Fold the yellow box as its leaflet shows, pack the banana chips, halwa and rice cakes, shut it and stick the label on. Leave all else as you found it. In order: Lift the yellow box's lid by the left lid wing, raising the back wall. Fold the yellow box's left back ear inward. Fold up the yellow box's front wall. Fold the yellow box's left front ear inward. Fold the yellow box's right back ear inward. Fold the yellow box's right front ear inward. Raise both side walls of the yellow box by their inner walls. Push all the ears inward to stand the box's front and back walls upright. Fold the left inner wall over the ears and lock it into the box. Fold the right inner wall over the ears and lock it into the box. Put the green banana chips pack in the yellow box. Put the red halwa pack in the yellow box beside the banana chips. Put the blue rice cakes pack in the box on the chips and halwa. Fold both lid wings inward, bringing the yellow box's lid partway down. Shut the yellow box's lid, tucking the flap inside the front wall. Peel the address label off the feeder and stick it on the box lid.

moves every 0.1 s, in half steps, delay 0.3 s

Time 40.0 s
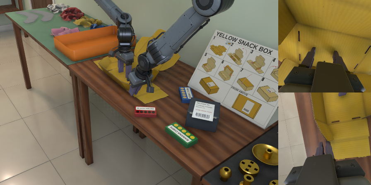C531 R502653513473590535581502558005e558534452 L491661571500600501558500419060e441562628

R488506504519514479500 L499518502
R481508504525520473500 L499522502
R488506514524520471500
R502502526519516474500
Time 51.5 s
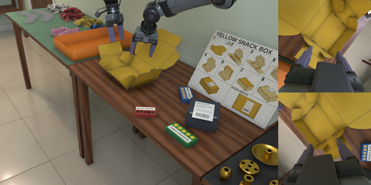C531 R510621545482595525598514516080e571532470 L481621588517595475451486414080e421533664

R504510498501466488500 L498508506511534495500
hold
hold
hold
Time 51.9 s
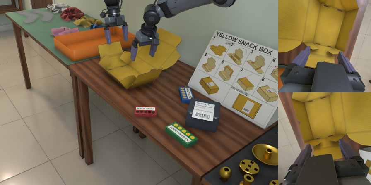C531 R512624544486597520583501556094e573532476 L481624590514597480419500442094e426534664

R507532490508502503500 L490532515496502495500
R512564479512502503500 L482562531492502490500
R506568480511502502500e486506474 L482568524494502491500
R502556497e488512499 L495558511497502493500
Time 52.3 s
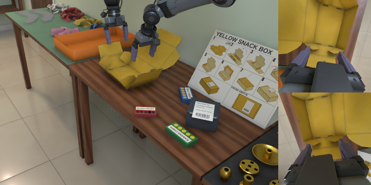C531 R512625544486597521582500557094e573532477 L481624590515597480418501443094e427534664

R504544505 L505544503498500496500
R499534502502500501482 L502534497498500499481
R492520504 L503522492500500500500
R491518506498500499465 L503516492502498501465
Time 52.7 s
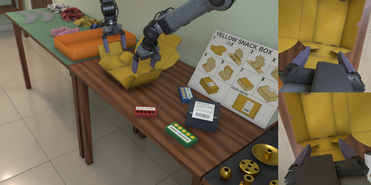C531 R514639541485595526583498556094e570534471 L478638595519595476417503444094e420534663

R488522507 L502520489
R485524509497500501460 L501520491503500502465
R490520508498500499460 L502518487
R492522509497500501461 L505516489502500501483
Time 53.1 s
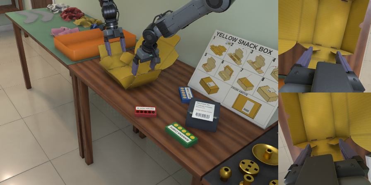C531 R513642543485595527583497556092e569535473 L480641593520595476417503444069e421536661

R492524509 L504516491
R494522508497500501480 L505514489502498501491
R498520506494500501500 L504516493e517512492
R499518504494500501492 L504514493501500503493
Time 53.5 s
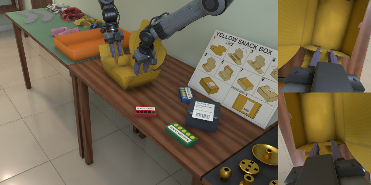C531 R510644545486595527583496556034e567539475 L480645590519595477417503445030e423539659

R499522502496500502500 L501518496499500504500
R492528497495500504500 L494520491498500506500
L494522491
R493528496497500505500
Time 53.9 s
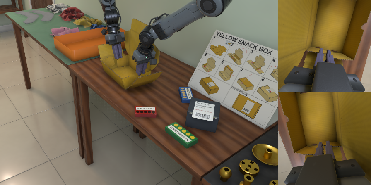C531 R510646547487596525583497556012e566541478 L482646590518596478417503444012e426541658

hold
hold
R498510492498500503503 L497502498496502502503
R503490488498500503524 L498482503496502502523
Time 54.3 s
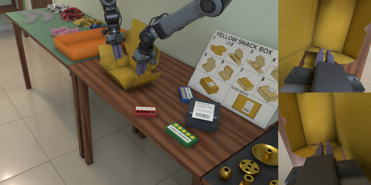C531 R510646547486596524583499556012e566541479 L482646590517596479418502443012e427541658

R508472481e516478487 L499466509
R510460485501500503540 L497458515499502502540
R510460481502502501540 L490458519497504501540
R507466476502504501540 L482466517496504499540
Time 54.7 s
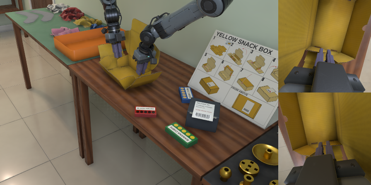C531 R511644545485596523583500556012e567540477 L481644590517596477417501444013e426540659

R502480482501504503540 L485480509498504499540
R502494494501502503535 L495494504500502500532
hold
hold
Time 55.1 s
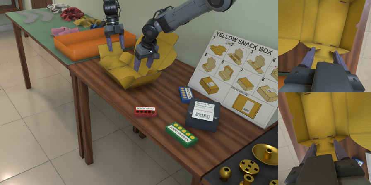C531 R512636540484596524584500554074e570533470 L479635594516596476416501446077e422534663

hold
hold
hold
R498520503505500496500 L501520498502500494500
R495538504510500492500 L501538498503500488500
